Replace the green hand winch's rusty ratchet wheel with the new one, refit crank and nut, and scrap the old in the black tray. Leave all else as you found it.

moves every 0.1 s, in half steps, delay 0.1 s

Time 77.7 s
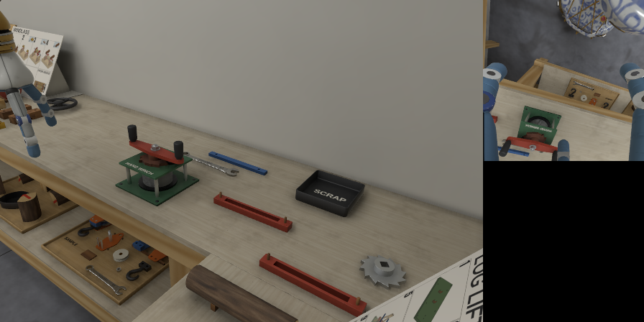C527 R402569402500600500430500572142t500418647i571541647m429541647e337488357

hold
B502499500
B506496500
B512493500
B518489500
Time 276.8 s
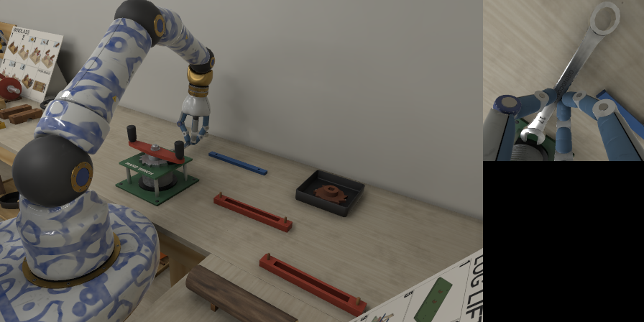C527 R468621514490599501590510458005t500482646i507503646m495503646e451525443

R501530506508500497500
R500520502
R500512500
hold
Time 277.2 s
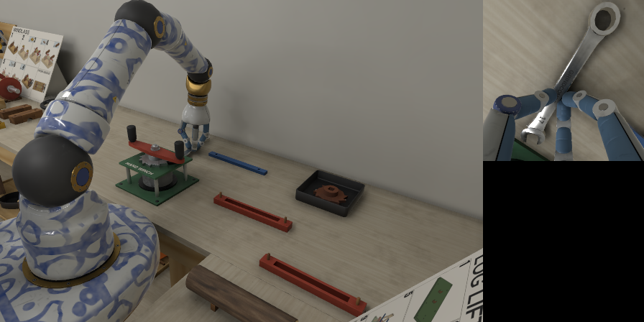C527 R468626515491599504591510459005t500482646i507503646m495503646e451526444

hold
R500498498
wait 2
R500502500
R500504500
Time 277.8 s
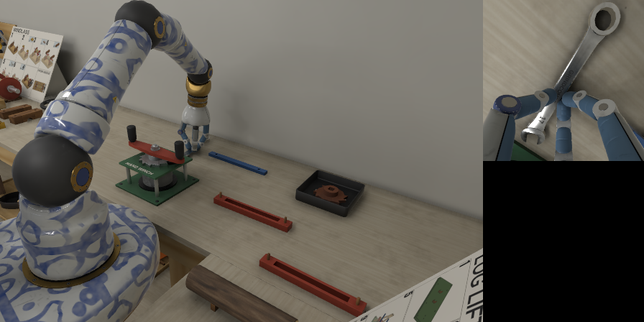C527 R468626515491599504591510459005t500482646i507503646m495503646e451526444

R500504500
R500498500
hold
hold
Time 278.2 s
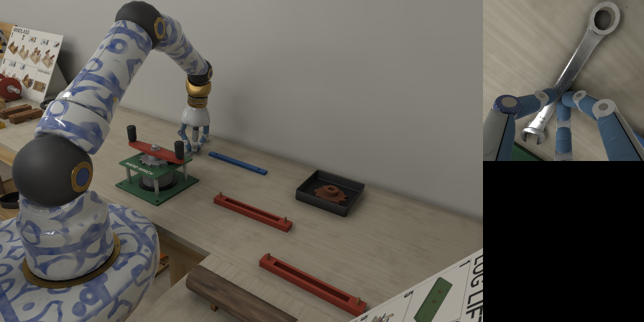C527 R468626515491599504591510459004t500482646i506503646m495503646e451526444

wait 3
R500500498m513492491
Rt500507496i492496494m508495493
R500498500t500499499i504503499m494503499
Rt500492500i515510500m483509500
Rt500491501i517510501m482510501
hold
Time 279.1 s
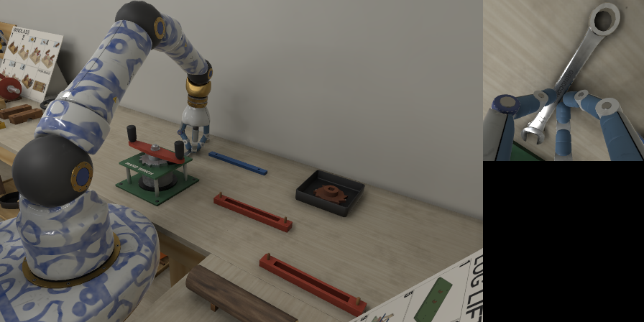C527 R468626515491599504591510459019t500478646i513508645m487507645e451526444

hold
hold
hold
hold
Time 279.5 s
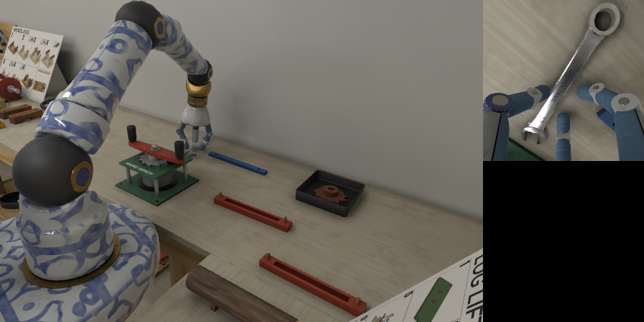C527 R468626515491599504591510459038t500473647i524513646m477513647e451526444

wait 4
R500494500
R500488500
R500476502500500498500
R501468506498498496500
R499466512497496492500
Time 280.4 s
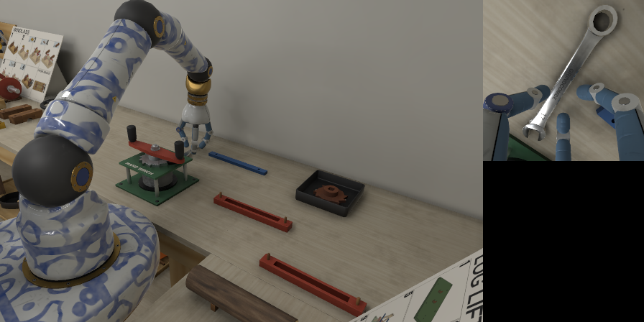C527 R468623515492600504591509459038t500473647i524513646m476513647e450525443

R498468516495496489500
R498474514495496489500
R499484512495498493500
R501492506498498496500
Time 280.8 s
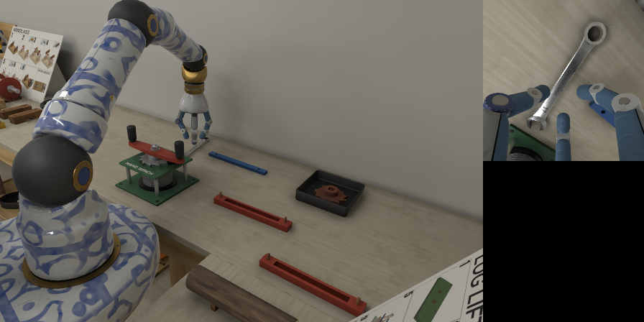C527 R468617518499600501592502461038t500473647i524513646m476513647e446526445

hold
hold
hold
R499506494
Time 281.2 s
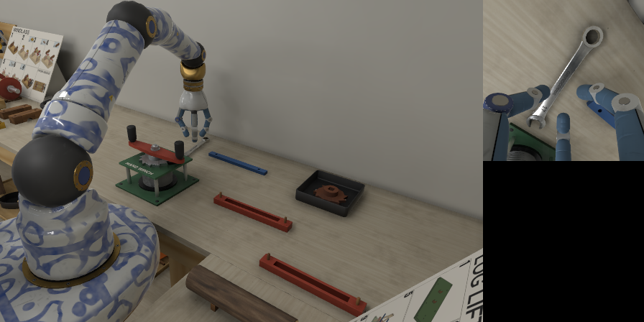C527 R468616519500600500592500462038t500473647i524513646m476513647e446526445

R496514486500502500500
R494524481
R492530481502502500500
R494532487
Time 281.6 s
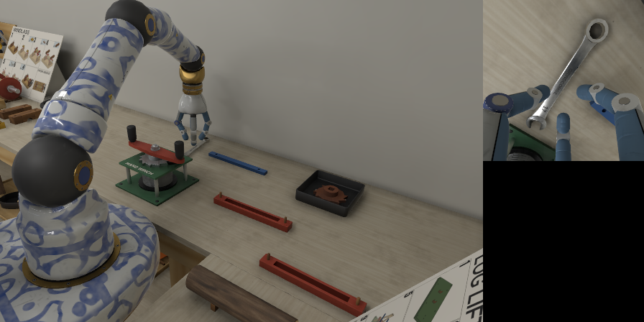C527 R467620516500600500592500461038t500473647i524513646m476513647e445524444

R499532492
R500526496
R500516500
R500506500
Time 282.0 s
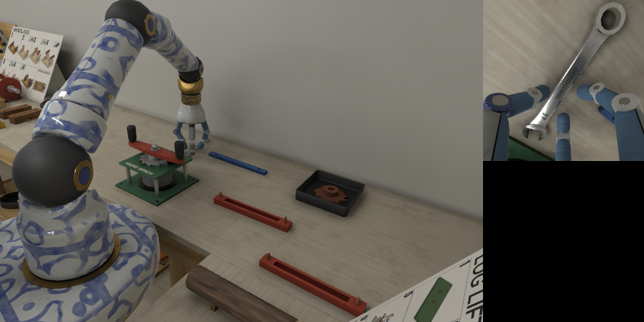C527 R467626515500600501592501461038t500473647i524513646m476513647e445526445

hold
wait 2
R500500500
R500502500
R500506500
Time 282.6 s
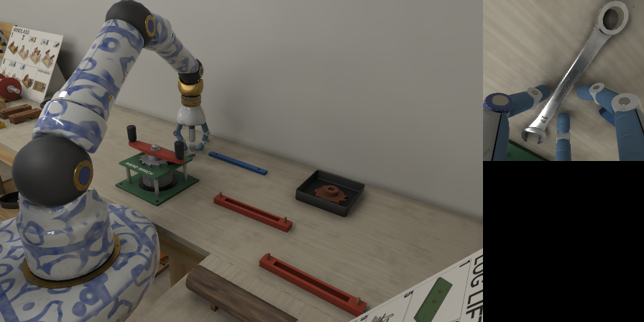C527 R467627515500600501592501461038t500473647i524513646m476513647e446526445

R500508500
R500508500
R500498500
Rm499501501
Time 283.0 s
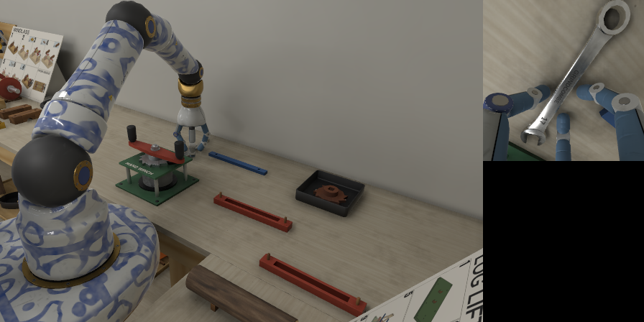C527 R467627515500600501592500461038t500473647i524513646m477513646e446526445

hold
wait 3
Rt500505500i496498500m505497500
R500502500
Rt500505500
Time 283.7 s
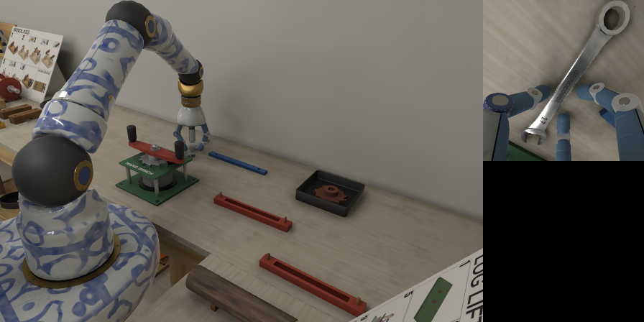C527 R467627515500600501592501461035t500475647i522513646m477513647e446526445

Rt500505500i496498500m505497500
Rt500501500i496498500m505497500
Ri496498500
Ri496498500m505497500
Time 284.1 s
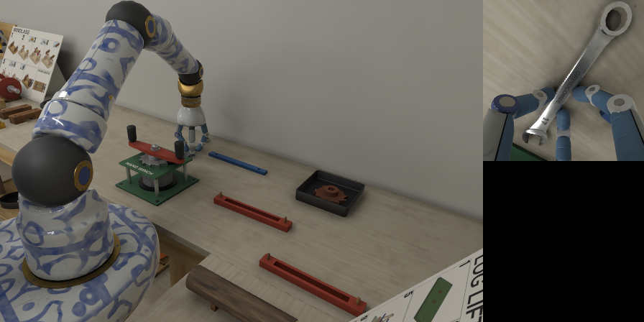C527 R467627515500600501592500461025t500479647i518510646m483510647e446526445

R500502500i496498500m505497500
Ri496498500m505497500
Ri496497500m505497500
Ri496497500m505497500
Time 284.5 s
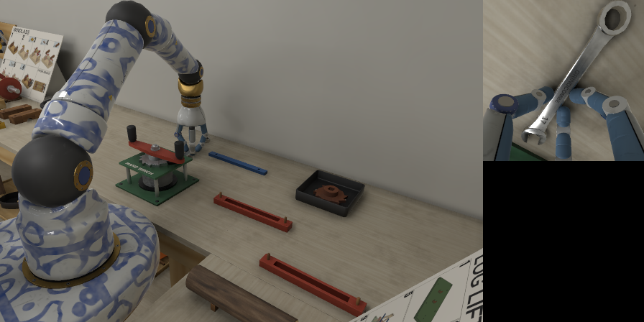C527 R467627515500600501592500461020t500477647i514508647m487508647e446526445

Ri496497500m505497500
Ri495497500m506496500
Ri495497499m506496499
Ri495497499m506496499
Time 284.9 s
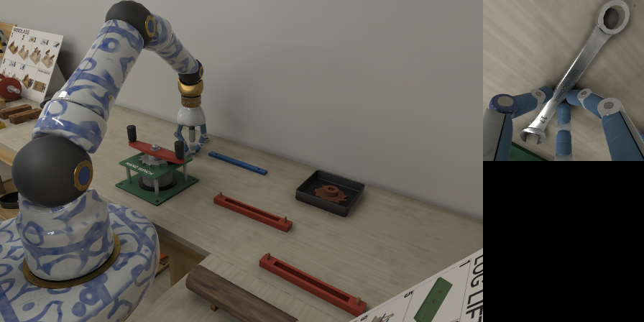C527 R467627515500600501592500461014t500476647i510506647m491506648e446526445

Ri495497499
Ri496497500
Rt500507498i495497497m506495496
Rt500509497i493496495m509494494
Rt500509497i493495495
hold
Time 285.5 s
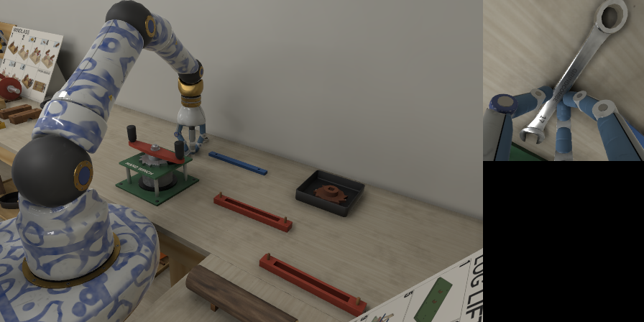C527 R467627515500600501592501461008t500478647i507504646m495504647e446526445

R500502500t500508497
Ri493496496
R500502500
R500500500t500506498i492495495m509494495
Rt500507498i491495495m510494494
R500500500t500506498i490494494m511493493
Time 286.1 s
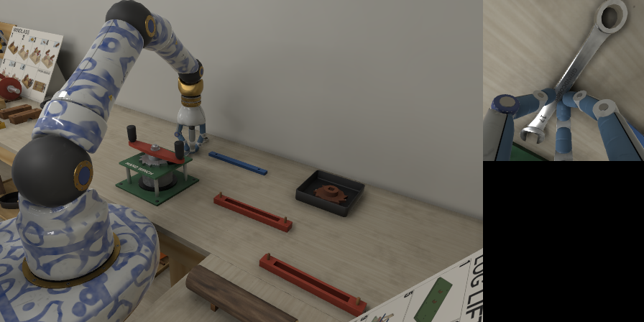C527 R467626515500600501592501461005t500482645i507504646m495503647e446526445

R500498500t500507497i488493493m512493492
Rt500508497i487493492m513492491
R500496500i486492491m515491490
R500492500t500509496
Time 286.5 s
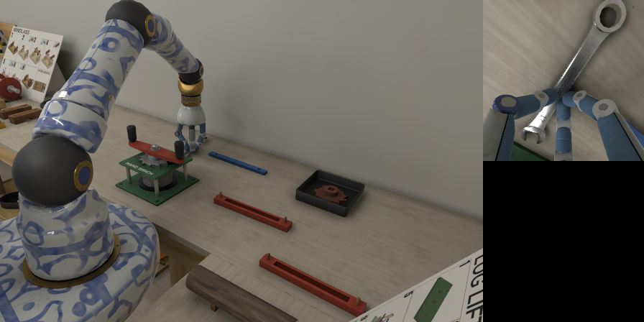C527 R467626515500600501592501461005t500482646i507503646m495503647e446526445

R500488500
R500488500
hold
hold
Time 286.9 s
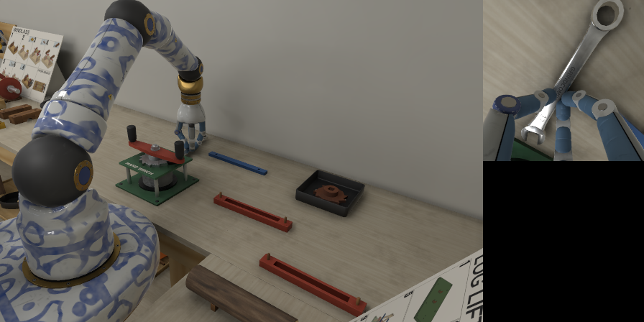C527 R467624515500600501592501461004t500481646i507502646m495502646e445525445

hold
R502494500t500515492i480490485m521488484
R502486498t500516492i479489484m522488483
R500474498t500517491i478489483m523487482
R500464498t500518491i477488483
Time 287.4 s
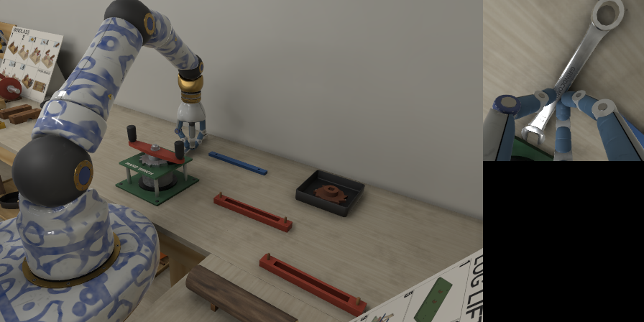C527 R467623515500600501592501461004t500481646i506502646m496502646e445524444

R500442496t500519490i476488482m524487481
R499420488500500502500i476488481m525486480
R495402472500500504500t500520489i475487480m526486478
R493394459501500506500t500521488i474487478m527485477
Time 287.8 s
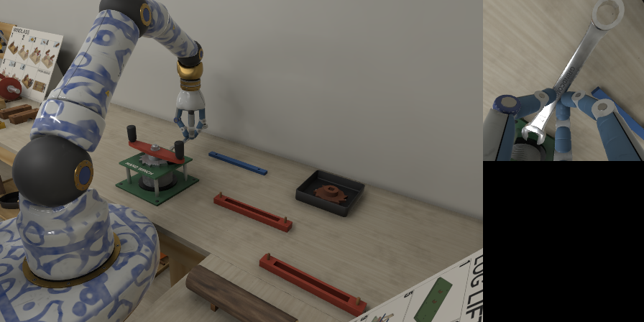C527 R466609513499600501592501461003t500481646i506502646m496502646e444516438

R489398441501500506500
R487410423503500508500i474487479
R483432405503500510500
R482456393503500512500
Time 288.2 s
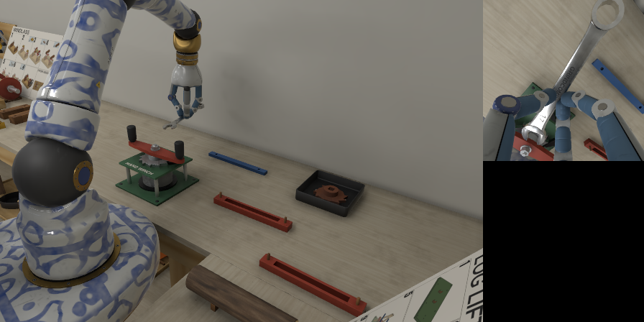C527 R464589500494600504592507461003t500481646i506502646m496502646e442501421

R481478383504500514500
R480492378504500516500
R480500378504500516500
R481502387504500514500
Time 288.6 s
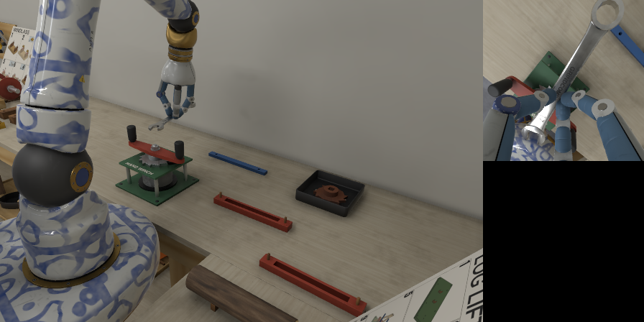C527 R460585476485599508591517461003t500481646i506502646m496502646e439491399

R484502417501500510500
R490500447499500506500
R495502474
R499500490
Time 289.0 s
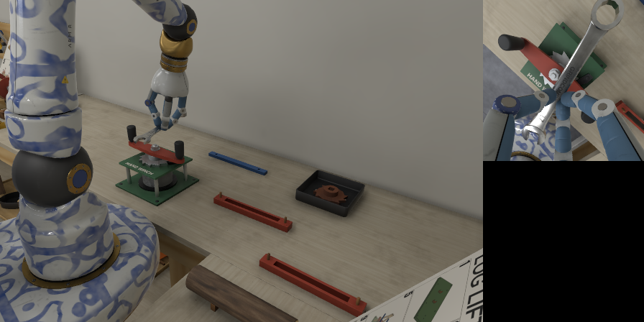C527 R456586460479597510589523462003t500481646i506502646m496502646e436489389

hold
hold
R501502510
R503506522
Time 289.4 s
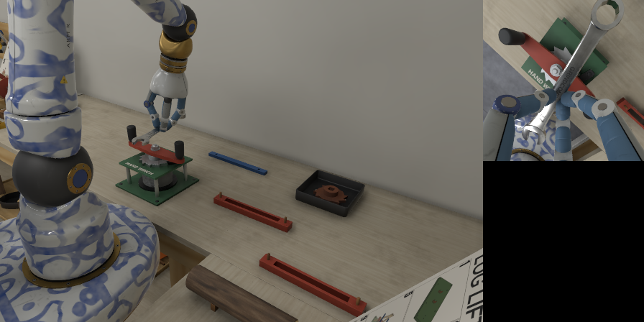C527 R456586460479597509589523461003t500481646i506502646m496502646e436489390

R505512542
R507518560
R508520572502502500500
R509522575
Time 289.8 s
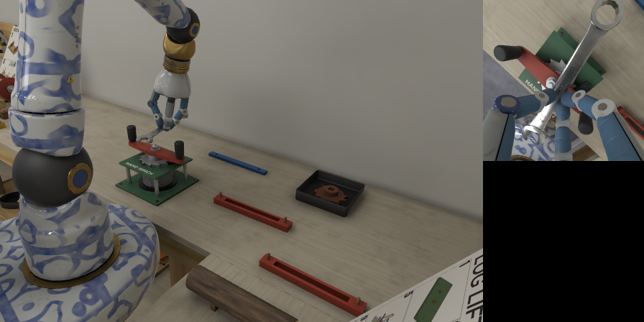C527 R458589470479597509589523461003t500481646i506502646m496502646e440492400

R508522574
R508522572502502500500
R507522560
R505524544
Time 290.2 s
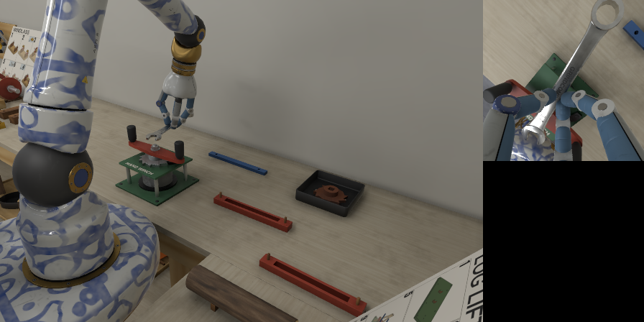C527 R460594485479597509589523460003t500481646i506502646m496502646e444497413

R503526522
R501524506
R500518498
R500512498
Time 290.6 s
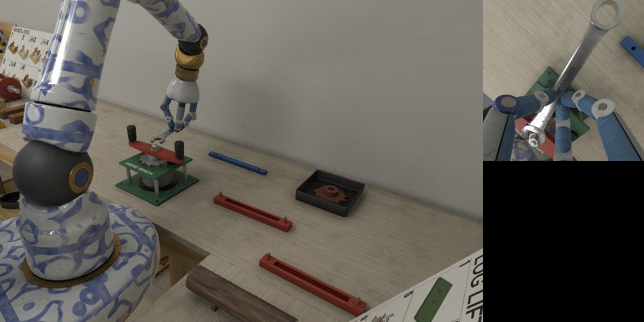C527 R460599489479597510589523460003t500481646i506502646m496502646e445500417

hold
hold
hold
hold
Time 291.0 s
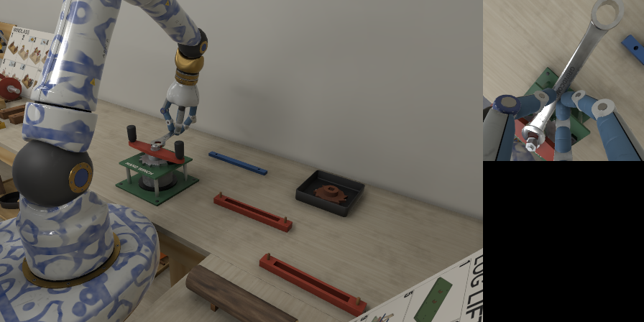C527 R460600489479597510589523460003t500481646i506502646m496502646e445500417

hold
R499498494
R499498490
R499498488
R499500488
R498500486500500500500
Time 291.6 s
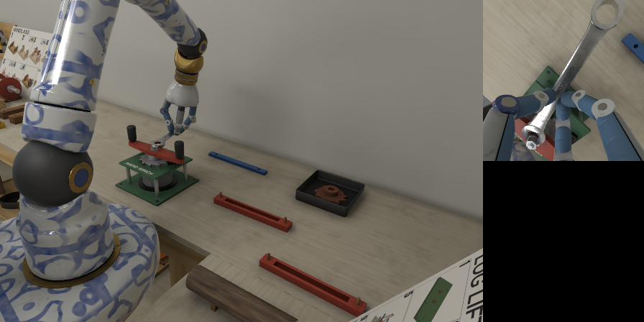C527 R460600487480597510589523460003t500481646i506502646m496502646e445499416

R499498488
R499498488
R499498488
R499500488
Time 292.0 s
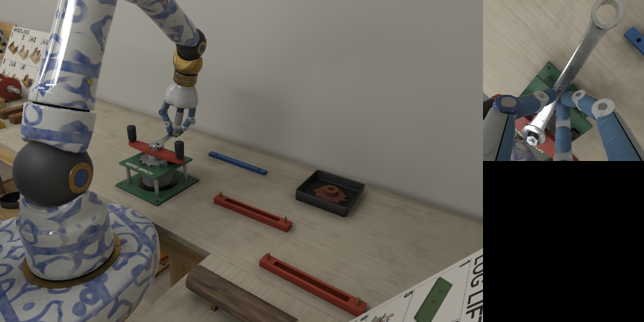C527 R459600485480597510589523460003t500481646i506502646m496502646e444498414

R499500490
R501498490
R499498488
R500498498
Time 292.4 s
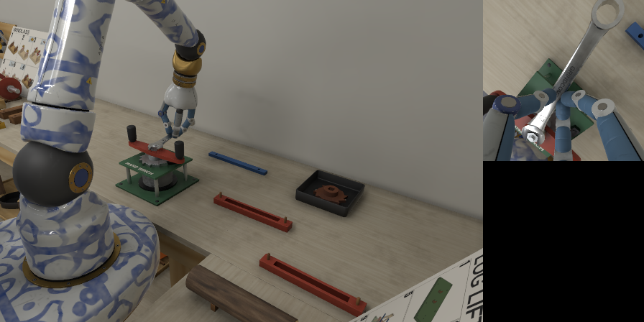C527 R460600483480597511589523460003t500481646i507501646m497501646e444497412

Rm525486478
hold
hold
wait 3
R500502500
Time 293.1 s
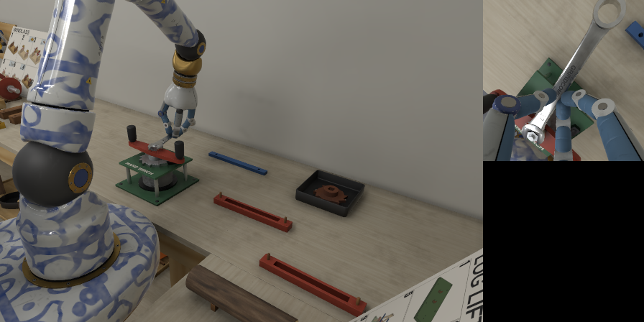C527 R459600483480597510589523460003t500481646i507501646m497501646e444497413

R500504498500502500500
R502504498500504500500
R504504498500506500500
R504502498500506500500
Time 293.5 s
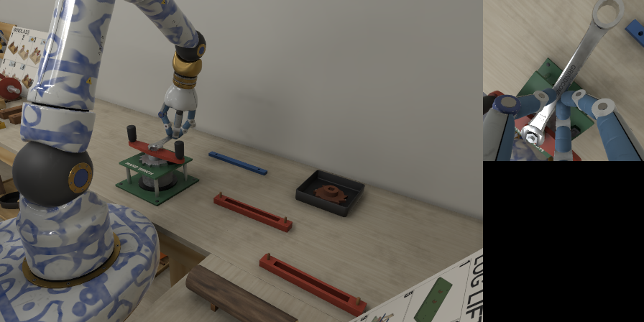C527 R460601483480597511588523458003t500481646i507501646m497501646e444497413

R504502498500506500500
R504500498500506500500
R506500495500508500500
hold
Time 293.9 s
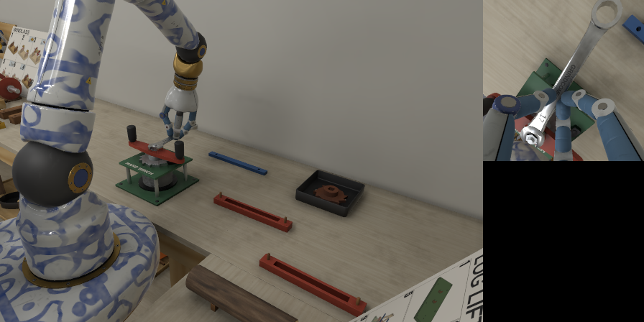C527 R460602483480597511586523454003t500481646i507501646m497501645e444497413

hold
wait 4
R504498498500502498500
R504498498500504498500
R504498498502504498500
